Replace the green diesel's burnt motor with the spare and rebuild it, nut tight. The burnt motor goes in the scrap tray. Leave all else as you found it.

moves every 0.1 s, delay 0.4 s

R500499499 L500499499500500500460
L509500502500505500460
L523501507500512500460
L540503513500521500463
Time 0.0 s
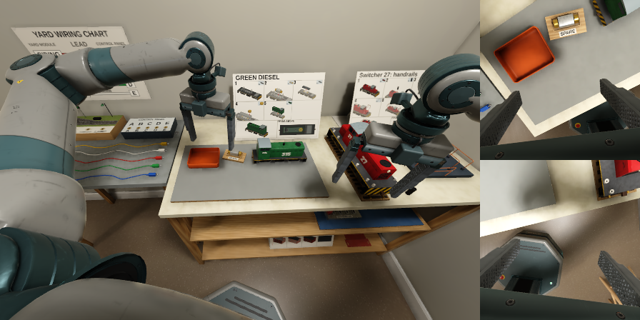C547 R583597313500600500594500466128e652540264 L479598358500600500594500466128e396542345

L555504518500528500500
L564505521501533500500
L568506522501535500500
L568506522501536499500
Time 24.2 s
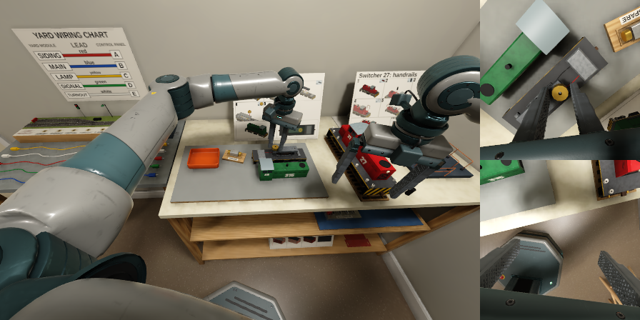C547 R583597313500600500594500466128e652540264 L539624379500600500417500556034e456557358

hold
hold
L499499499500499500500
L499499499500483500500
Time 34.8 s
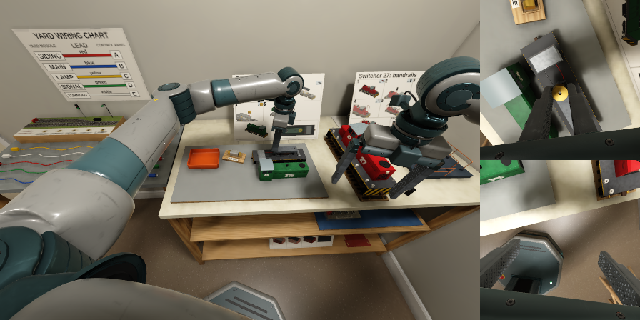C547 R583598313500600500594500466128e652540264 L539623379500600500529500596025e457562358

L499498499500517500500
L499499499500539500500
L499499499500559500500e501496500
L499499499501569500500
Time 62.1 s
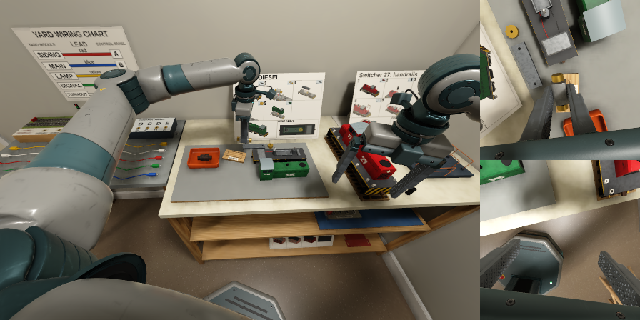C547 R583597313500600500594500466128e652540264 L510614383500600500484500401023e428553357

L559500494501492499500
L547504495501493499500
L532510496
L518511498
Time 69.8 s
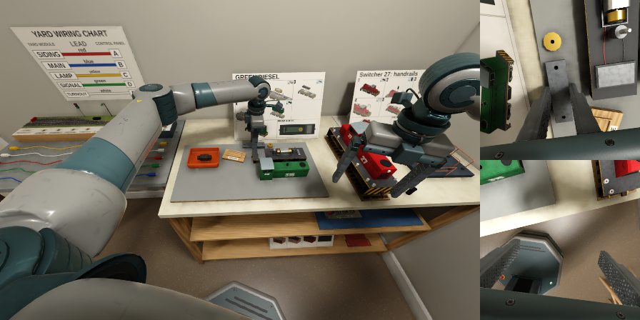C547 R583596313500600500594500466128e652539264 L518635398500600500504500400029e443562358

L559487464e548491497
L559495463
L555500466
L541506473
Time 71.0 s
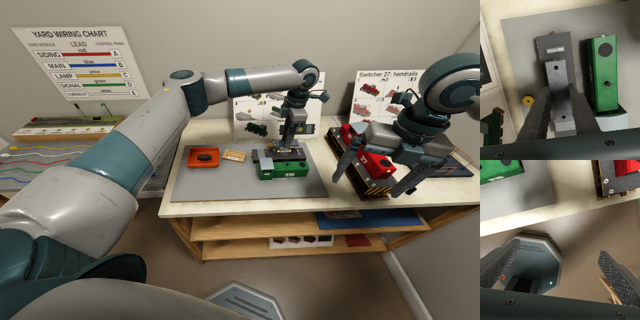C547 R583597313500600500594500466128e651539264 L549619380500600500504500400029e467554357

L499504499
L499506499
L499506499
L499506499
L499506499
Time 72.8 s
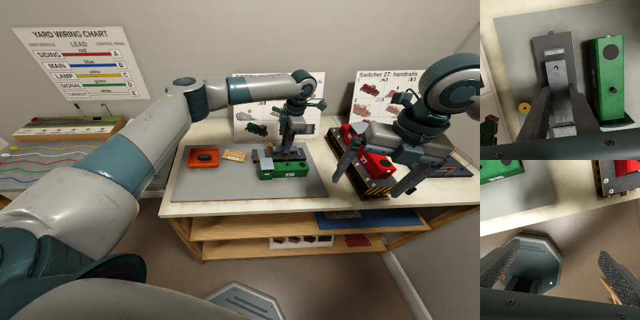C547 R583597313500600500594500466128e651539264 L549625380500600500504500400029e467558357

hold
hold
hold
L499499499500500500515
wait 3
L499498499
L499488499
L497478502
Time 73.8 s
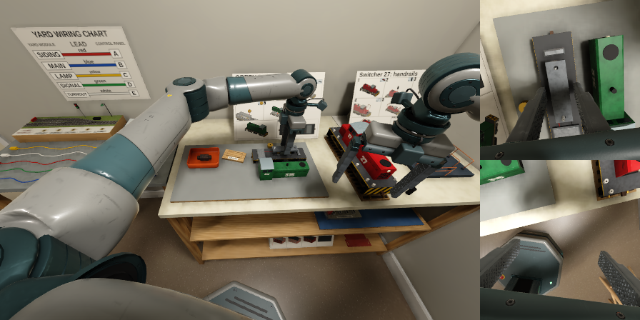C547 R583596313500600500594500466128e651539264 L549625380500600500504500400044e467558357

L489475515
L480480531
L473491543
L470503547
L474517540
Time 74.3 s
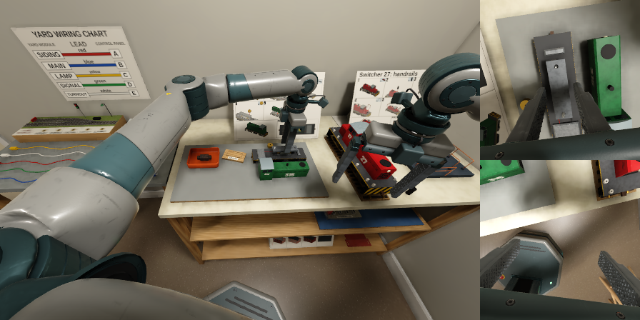C547 R583597313500600500594500466128e651539264 L549621380500600500504500400044e467557357

L481529529
L489533516e501516499
L494530508
L497520503
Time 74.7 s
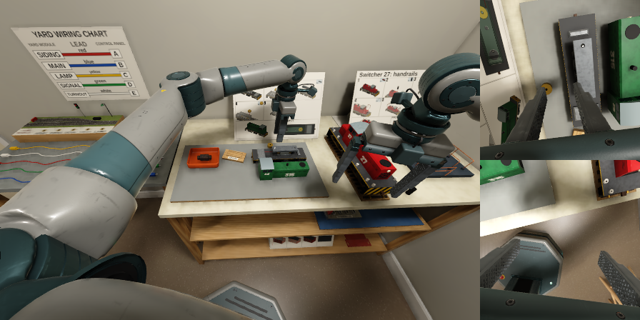C547 R583597313500600500594500466128e652539264 L542619393500600499504499400044e465555357

hold
hold
hold
hold
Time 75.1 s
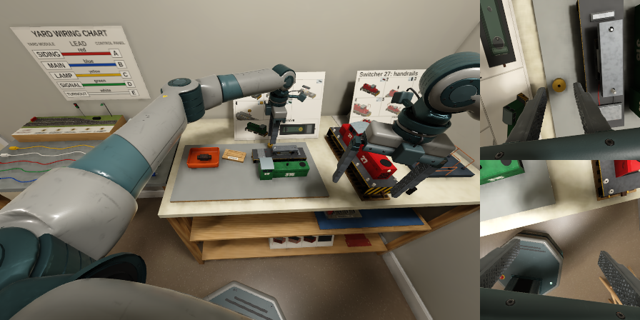C547 R583596313500600500594500466128e651539264 L538629399500600499504499400044e464559357

L499508499501500500496
L498516499
L498521498
L498519499500500499500
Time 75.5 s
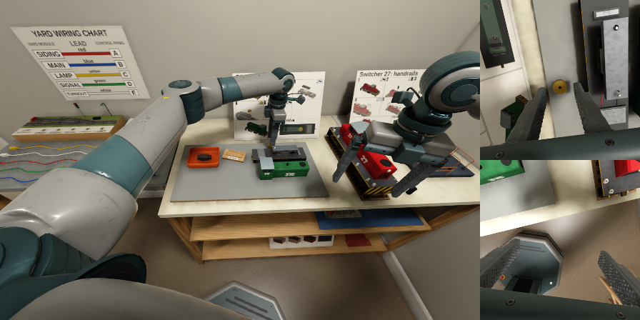C547 R583596313500600500594500466128e651539264 L538630399500600500504500400044e464560357

L499513499
hold
hold
hold
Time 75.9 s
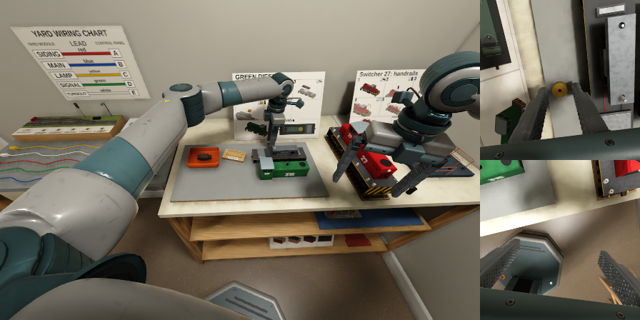C547 R583596313500600500594500466128e651539264 L538635399500600500504500400040e463562357

hold
L499499499500500500460
hold
hold
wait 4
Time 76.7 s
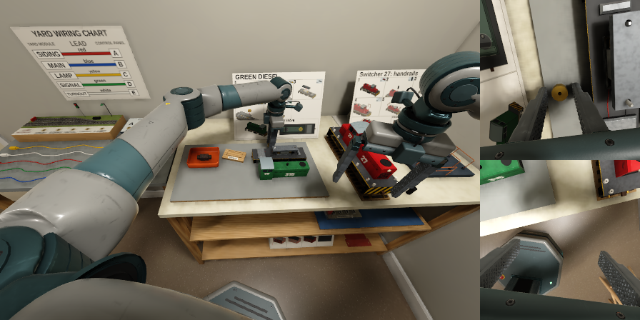C547 R583596313500600500594500466128e651539264 L538638399500600500504500400040e463564357

hold
L499494499500497500500
L499485499500492500500
L499477499500481500500
L499474499500467500500
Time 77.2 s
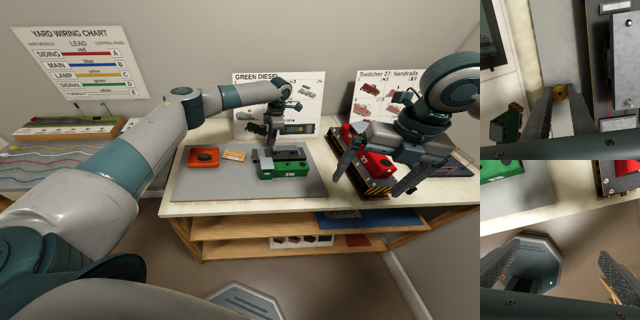C547 R583596313500600500594500466128e651539264 L538638399500600500504500400024e463564357

L499474499500456500500e502487500
L499475499500449500500e503488500
L498475499500447500500e502488500
L498475499500446500500e503490500
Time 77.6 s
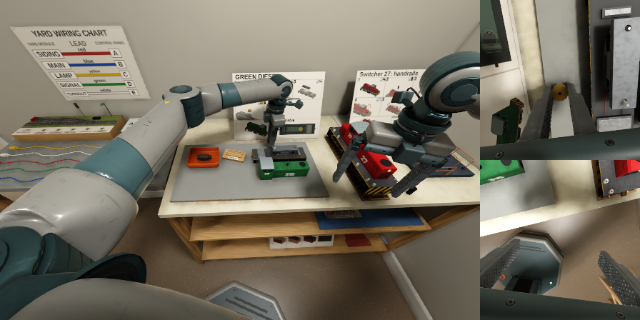C547 R583596313500600500594500466128e651539264 L538635399500600500512500401024e463563357

L499475498500446500500e504488500
L499476495499446500500
L500477492499445500500
L500479488500445500500
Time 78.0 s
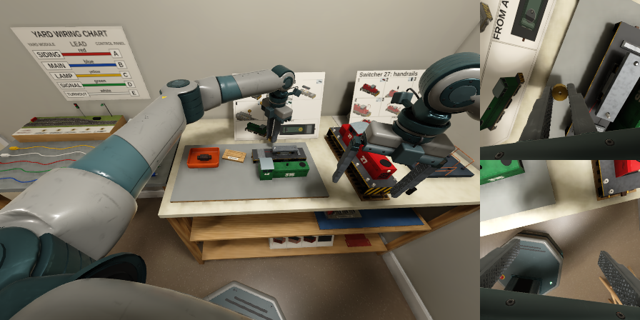C547 R583596313500600500594500466128e651539264 L538627399500600500560500420024e463559357

L499483484500445500500
L499487480500446500500e494495501
L499491478500446499500
L500494476499445499500
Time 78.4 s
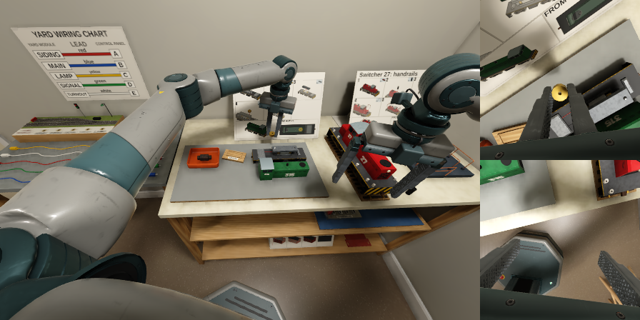C547 R583597313500600500594500466128e651539264 L538620398500600500594500467024e462556358

L500497475499445500500
L500498475499445500500
L500500475500445500500e496502501
L500501476500445500500
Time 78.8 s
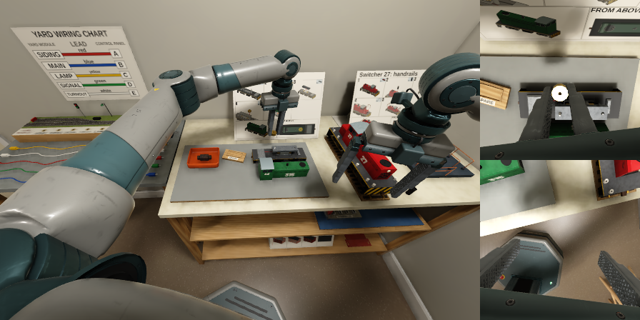C547 R583596313500600500594500466128e652539264 L538615393500600501596500526024e460554358

L500504479500451500500
L500508484500462500500
L499511490499475500500
L499508494
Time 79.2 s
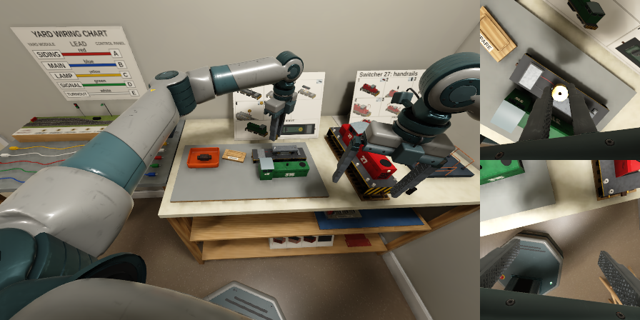C547 R583596313500600500594500466128e651539264 L538615385500600500564500577024e457554358

L499504497500494499500
hold
hold
hold
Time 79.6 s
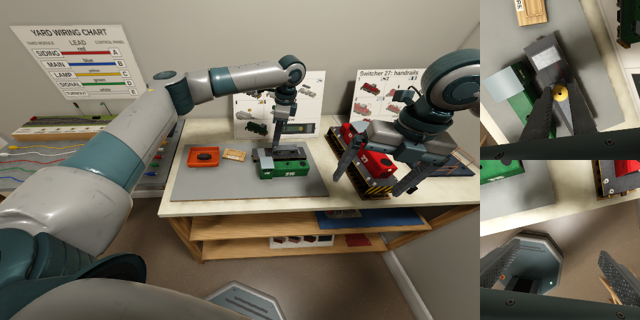C547 R583595313500600500594500466128e651539264 L538616380500600500524500597024e456555358

hold
L499500500
L499503500
L500505500
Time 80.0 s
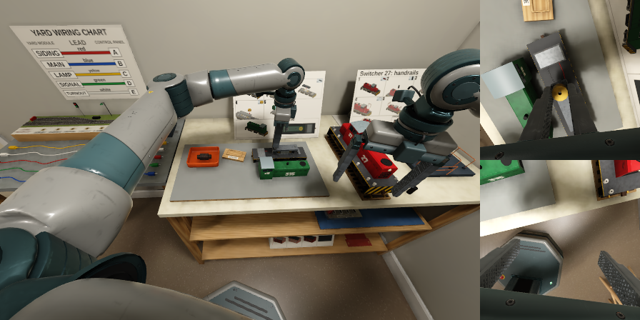C547 R583595313500600500594500466128e651539264 L538617379500600500519500598024e456556358

L500506500
L500506499
L499506499
L499506499
hold
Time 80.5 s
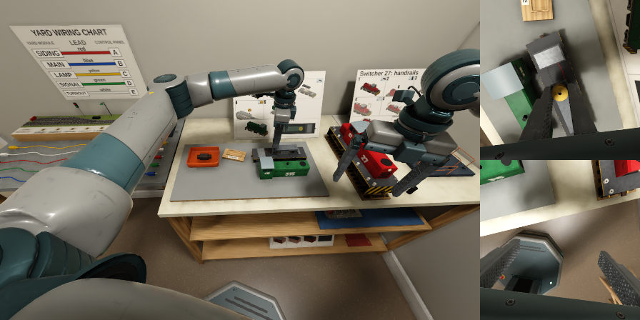C547 R583595313500600500594500466128e651539264 L539619379500600500518500598024e456557358

hold
hold
hold
L499500499500523500500
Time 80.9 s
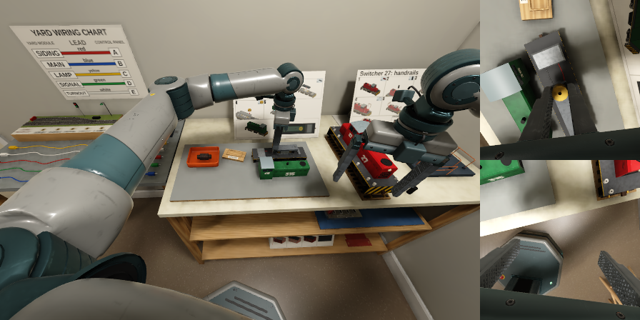C547 R583595313500600500594500466128e651539264 L539621379500600500519500598024e456558358

L499500499500546500500
L499500499500565500500e503499500
L499500499500572500500
L499500500500575500500
L499500500500576500500e503498500
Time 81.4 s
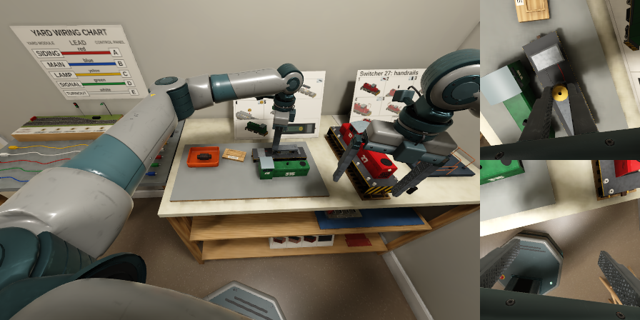C547 R583595313500600500594500466128e651539264 L539621380500600500529500596024e456558358

L500500500501576500500
L500500500501576500500
L500500500501576500500e502498500
L500500500500576500500
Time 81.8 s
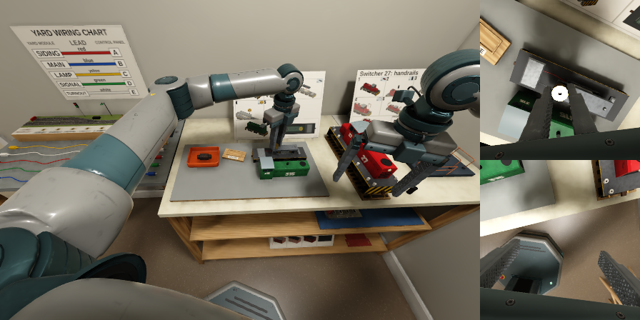C547 R583595313500600500594500466128e651539264 L539621380500600500588500547024e456558359

L500500500500576500500
L500500500501576500500e503500500
L500500500501576500500
L500500500501577500500e502497500
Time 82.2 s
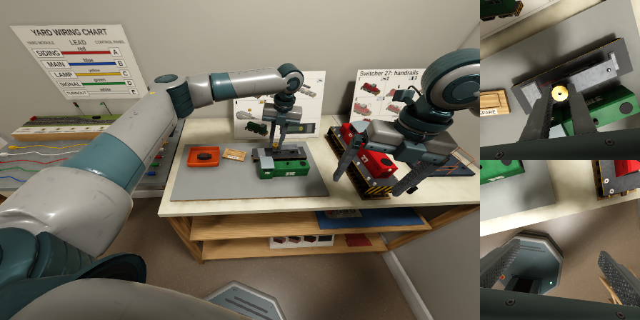C547 R583595313500600500594500466128e652539264 L539621380500600500594500466024e456557359

L500500500500577500500
L500500499500576500500
L500500499500576500500
L500500499500576499500e501500500
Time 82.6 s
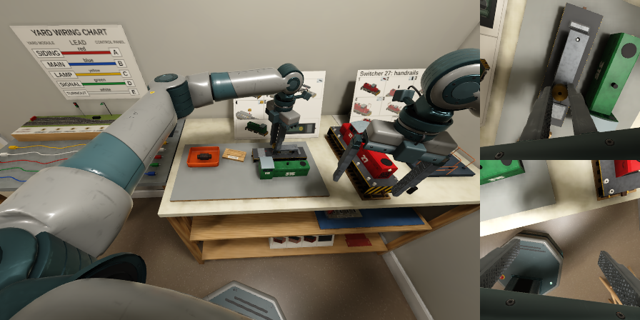C547 R583595313500600500594500466128e652539264 L539621380500600500538500408024e456556359

L500500499500576499500
L500500499500576499500
L500500499500577500500e503498500
L500500499500577500500
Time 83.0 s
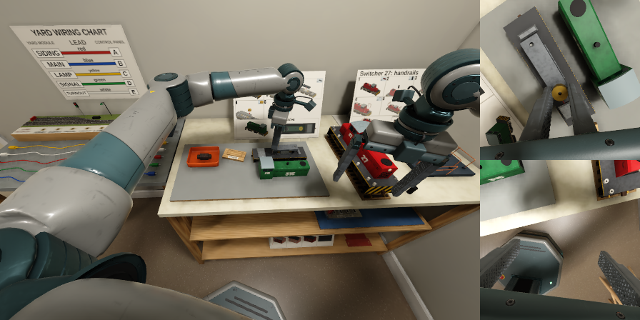C547 R583595313500600500594500466128e651539264 L538621380499600500457500410024e456556358

L500500499500576500500
L500500499500576500500
L500500499500576500500e503499500
L500500499500573500500
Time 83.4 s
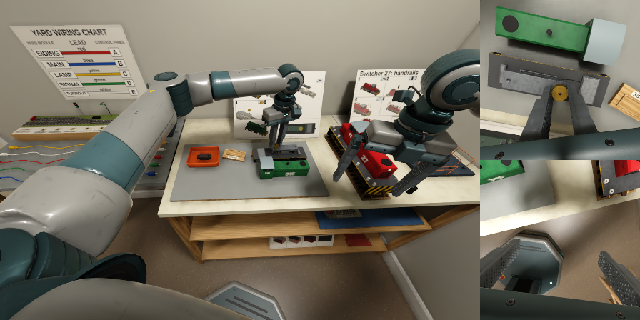C547 R583595313500600500594500466128e651539264 L538621380500600500404500472024e456555359

L500500499500553500500
L500500499500531500500
hold
hold
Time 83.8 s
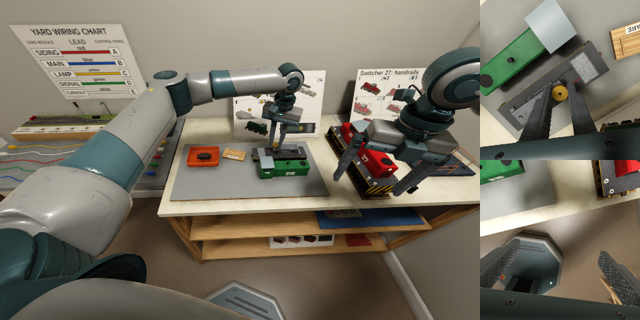C547 R583595313500600500594500466128e651538264 L539620380500600500415500552024e456554359

hold
hold
L499499499
hold
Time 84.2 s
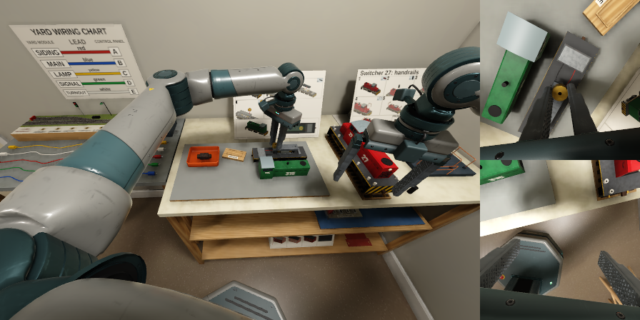C547 R583595313500600500594500466128e651538264 L539620380500600500439500579024e456554359

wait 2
L499499499500500500510
hold
L499499499500498500500
L499499499500481500500
L499500499500458500500
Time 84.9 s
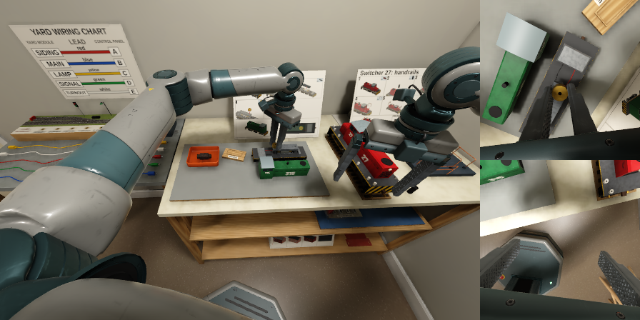C547 R583595313500600500594500466128e651538264 L539620380500600500439500580024e456554358

L499500499500439500500
L500500499500429500500e503500500
L500499499500426500500
L499499500500425500500
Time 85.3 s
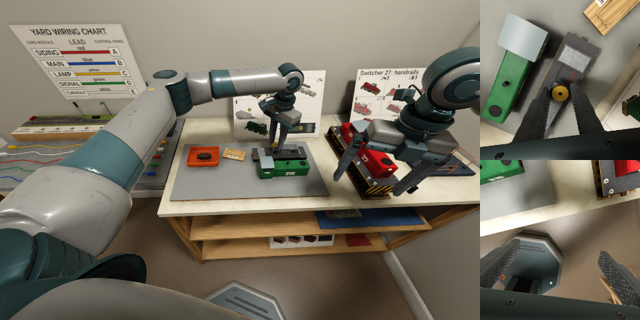C547 R583595313500600500594500466128e651538264 L539620379500600500436500577034e456554358

L499499500500424500500
L499499500500424500500
L499499499500424500500e503500500
L499499499500424500500
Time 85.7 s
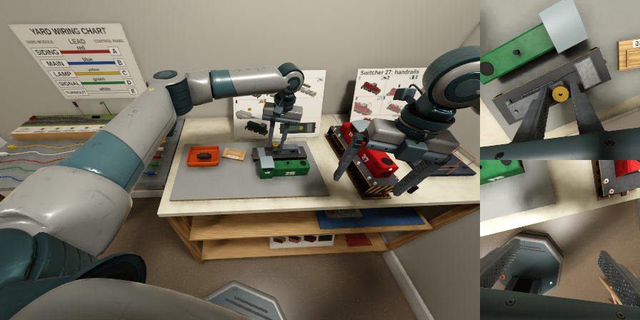C547 R583594313500600500594500466128e651538264 L539620379500600500401500517034e456554358

L499499499500424500500
L499499499500424500500
L499499499500424500500
L499499499500424500500e503500500
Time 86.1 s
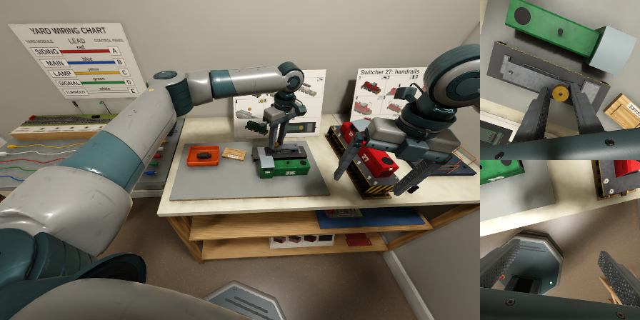C547 R583594313500600500594500466128e651538264 L539620380500600500421500438034e456555358

L499499499500424500500
L499499499500424500500
L499499499500424500500
L499499499500423500500e503501500
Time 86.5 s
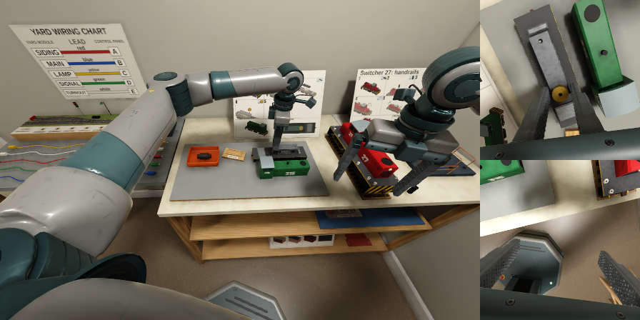C547 R583594313500600500594500466128e651538264 L539620380500600500493500400034e456555358

L499499499500423500500
L499499499500424500500
L499498499500424499500
L499498499500424499500
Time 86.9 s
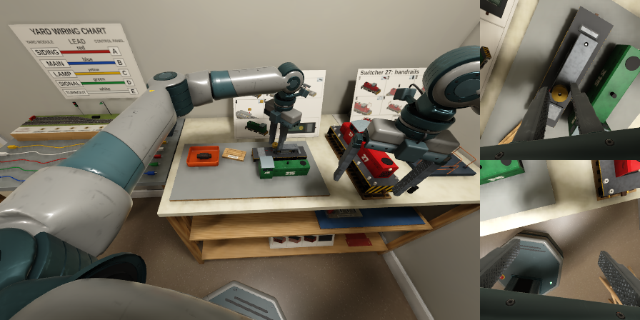C547 R583594313500600500594500466128e651538264 L539620380500600500569500428034e456555358

L499499499500424499500e502501500
L499499499500424500500
L499499499500424500500
L499500499500425500500
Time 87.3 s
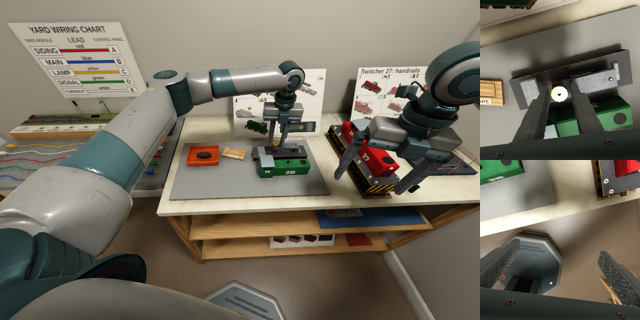C547 R583593313500600500594500466128e651537264 L539619379500600500600500504034e456554358

L499499500500442500500
hold
hold
hold
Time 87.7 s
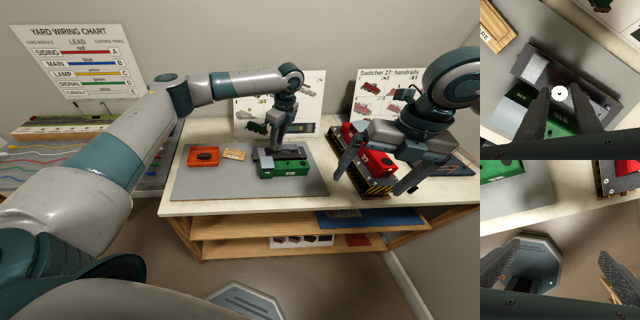C547 R583595313500600500594500466128e651538264 L539621379500600500564500577034e456556358

L499499499500498499500
hold
hold
L499499499500500500466
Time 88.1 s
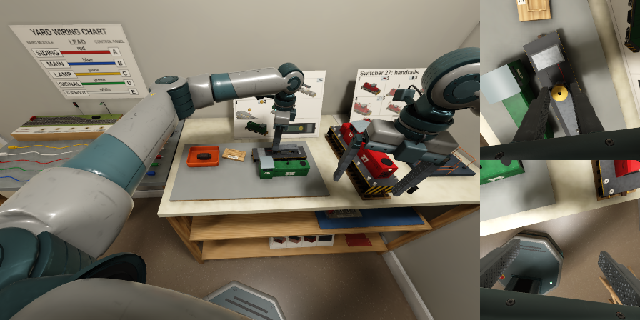C547 R583595313500600500594500466128e651538264 L539621380500600500520500598034e456558358

hold
hold
hold
L499499499500502500500
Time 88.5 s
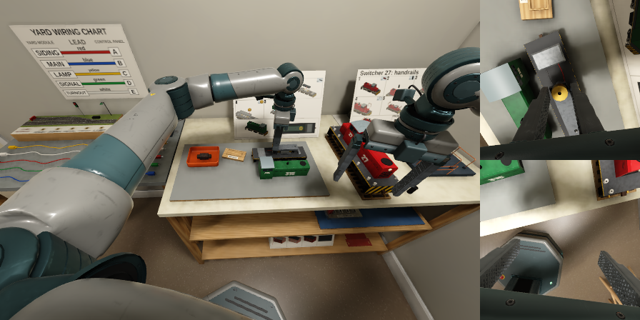C547 R583595313500600500594500466128e651538264 L539621380500600500518500598034e456558358

L499499499500519500500e502498500
L499499499500541500500
L499499499500560500500
L499499499500570500500e503497500
L499499500500574500500
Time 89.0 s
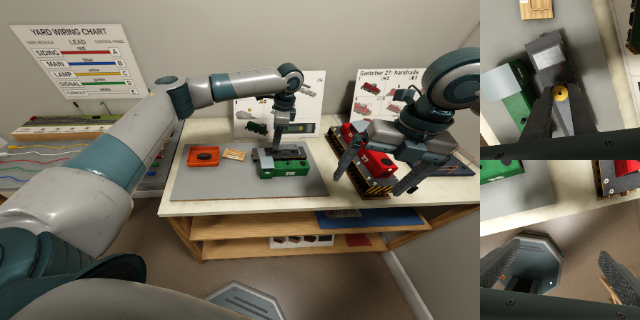C547 R583595313500600500594500466128e651538264 L539621380500600500519500598025e456558358

L499499500501576500500
L499499500501576500500
L500499500501576500500e503497500
L500499500500576500500
